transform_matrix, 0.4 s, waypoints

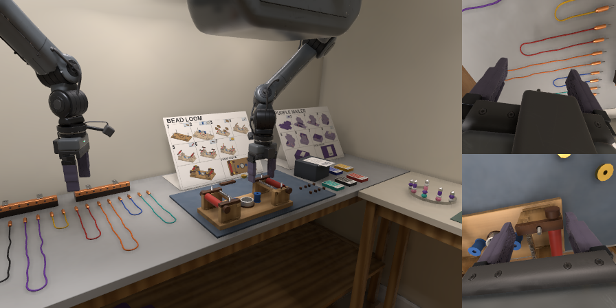R 283 -245 90, 0 0 -100, 0 -100 0, 79. L 390 324 160, 0 0 -100, 91 -41 0, 94. Base. Camera -459 417 457, 78 -56 -28, -57 -82 2
right matrix: 1.000 -0.001 -0.003 0.283 -0.001 -1.000 0.000 -0.245 -0.003 0.000 -1.000 0.090; gripper: 0.079
left matrix: 0.406 0.914 -0.001 0.390 0.914 -0.406 0.001 0.324 0.000 -0.001 -1.000 0.160; gripper: 0.094
base: 0.000 0.000 0.000

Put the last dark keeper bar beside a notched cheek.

right matrix: 0.996 -0.089 -0.003 0.293 -0.089 -0.996 0.001 -0.243 -0.003 -0.001 -1.000 0.112; gripper: 0.072
left matrix: 0.406 0.914 -0.001 0.390 0.914 -0.406 0.001 0.323 0.000 -0.001 -1.000 0.160
